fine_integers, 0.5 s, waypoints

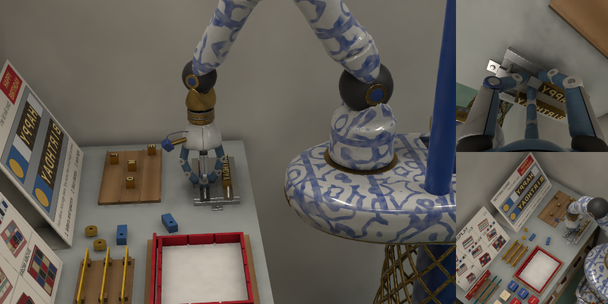R 404 -54 33, 0 1 -100, 2 -100 -1, 22, tips 0 -16 146, 18 10 146, -18 9 146. Base. Camera 454 1406 851, -6 -89 -46, -100 8 -2
40432,-5403,3326,-31336,-297,71,2227,0,-1619,14559,1798,1041,14582,-1812,946,14593,0,0,0

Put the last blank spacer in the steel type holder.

40360,-5454,3407,-31334,-273,72,2947,0,-2235,14616,1927,1129,14582,-1993,1133,14592,0,-2,0
